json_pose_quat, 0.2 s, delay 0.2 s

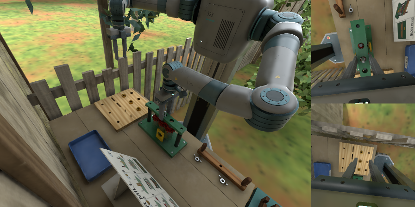R 449 -401 294, 0 0 -100, -100 -1 0, 45. L 471 35 146, 0 1 -100, 100 0 0, 44. Base. Camera 896 358 683, -55 -52 -66, -73 67 9
{"right": {"position": [0.449, -0.401, 0.294], "rotation": [0.001, -0.709, 0.705, 0.000], "gripper": 0.045}, "left": {"position": [0.471, 0.035, 0.146], "rotation": [0.002, -0.707, -0.708, -0.003], "gripper": 0.044}, "base": [0.000, 0.000, 0.000]}

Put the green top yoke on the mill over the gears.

{"left": {"position": [0.471, 0.034, 0.136], "rotation": [0.002, -0.706, -0.708, -0.004], "gripper": 0.034}}
